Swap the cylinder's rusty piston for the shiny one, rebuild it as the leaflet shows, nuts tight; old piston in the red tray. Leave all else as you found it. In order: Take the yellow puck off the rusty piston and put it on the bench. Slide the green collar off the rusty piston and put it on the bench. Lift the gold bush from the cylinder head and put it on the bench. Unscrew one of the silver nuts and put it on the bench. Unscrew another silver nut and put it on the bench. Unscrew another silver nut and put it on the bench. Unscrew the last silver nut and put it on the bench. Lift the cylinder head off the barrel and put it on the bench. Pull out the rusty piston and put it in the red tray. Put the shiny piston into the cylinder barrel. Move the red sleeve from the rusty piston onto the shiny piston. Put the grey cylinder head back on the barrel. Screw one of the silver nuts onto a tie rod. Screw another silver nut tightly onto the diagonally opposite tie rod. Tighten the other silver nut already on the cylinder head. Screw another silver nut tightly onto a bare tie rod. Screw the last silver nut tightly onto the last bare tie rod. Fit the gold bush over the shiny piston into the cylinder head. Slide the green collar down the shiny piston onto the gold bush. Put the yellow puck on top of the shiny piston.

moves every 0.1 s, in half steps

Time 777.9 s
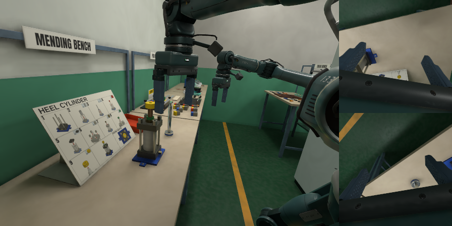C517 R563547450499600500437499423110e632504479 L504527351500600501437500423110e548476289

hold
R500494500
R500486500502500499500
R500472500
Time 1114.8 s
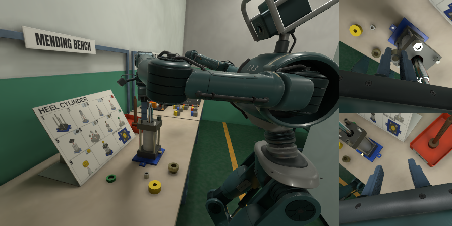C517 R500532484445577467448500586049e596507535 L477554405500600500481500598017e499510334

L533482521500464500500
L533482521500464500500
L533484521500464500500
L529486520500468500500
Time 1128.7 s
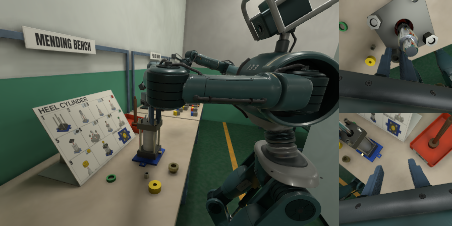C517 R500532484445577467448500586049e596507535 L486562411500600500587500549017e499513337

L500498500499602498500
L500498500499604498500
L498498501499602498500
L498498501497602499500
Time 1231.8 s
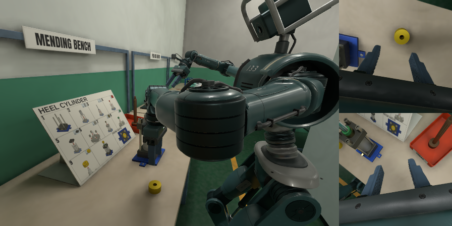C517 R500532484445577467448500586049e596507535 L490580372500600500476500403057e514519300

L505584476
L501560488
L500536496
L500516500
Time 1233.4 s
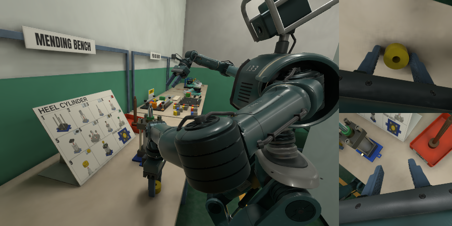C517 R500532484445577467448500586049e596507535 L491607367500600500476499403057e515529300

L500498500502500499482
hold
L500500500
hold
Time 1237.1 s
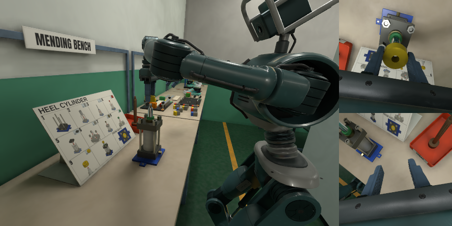C517 R500532484445577467448500586049e596507535 L481540421500600500476500403043e499499350

L510522498
L503524501
L500524500
L502522499
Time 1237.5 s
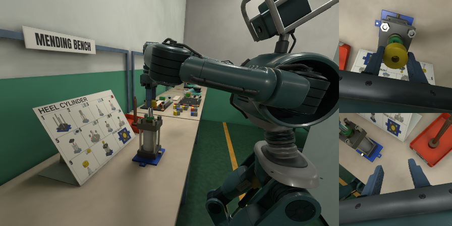C517 R500532484445577467448500586049e596507535 L481546421500600500476500403043e499502349

L500516500
L501510502
hold
hold
L502502499500500500514
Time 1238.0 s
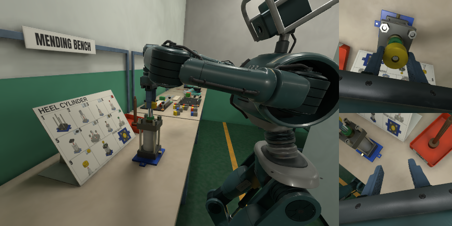C517 R500532484445577467448500586049e596507535 L481547421500600500476500403043e499503349

L500498500
L500488500
L502470499
L507450497
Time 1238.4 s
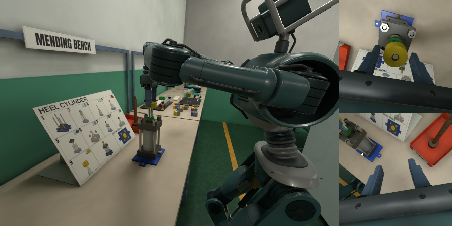C517 R500532484445577467448500586049e596507535 L481544421500600500476500403057e499502349

L518438492
L545448478e507466475
L572466464e509464455
L587480455e512462447
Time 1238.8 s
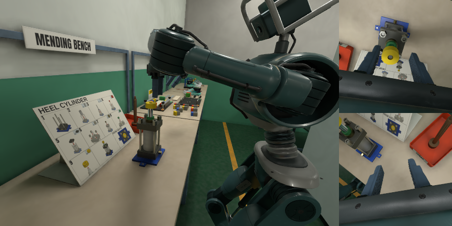C517 R500532484445577467448500586049e596507535 L490533416500600500476500403057e500494344

L595486452e513470449
L594490455
L585492459
L561494469
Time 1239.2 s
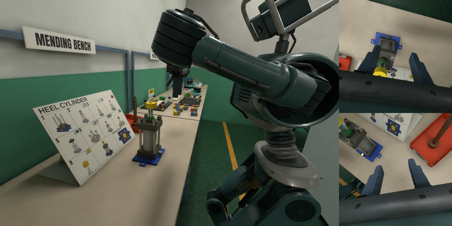C517 R500532484445577467448500586049e596507535 L510531407499600500476500403057e503490333

L538496481
L518498492
hold
hold
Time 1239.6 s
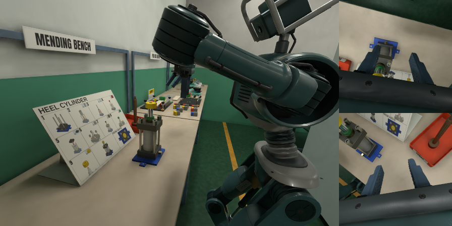C517 R500532484445577467448500586049e596507535 L515530404500600500476500403057e503489332

hold
hold
hold
hold
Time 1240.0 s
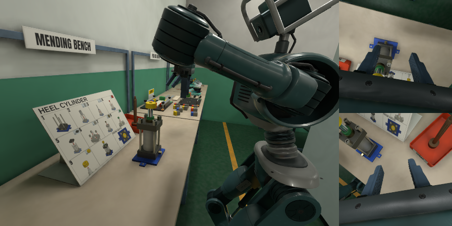C517 R500532484445577467448500586049e596507535 L515530404500600500476500403057e503489332

hold
hold
hold
hold
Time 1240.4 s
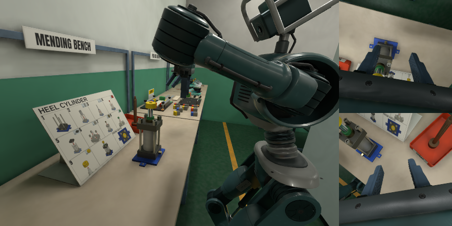C517 R500532484445577467448500586049e596507535 L515530404500600500476500403057e503489332

done
